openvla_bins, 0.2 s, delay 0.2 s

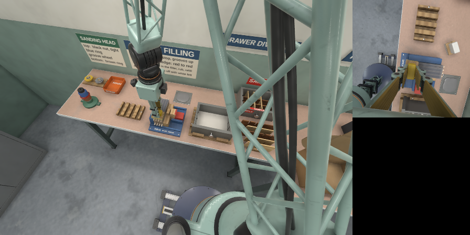R -100 -31 757, 0 53 85, 24 -83 51, 24. Camera 761, 0 -53 -85

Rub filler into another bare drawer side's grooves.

130 125 130 126 127 129 17
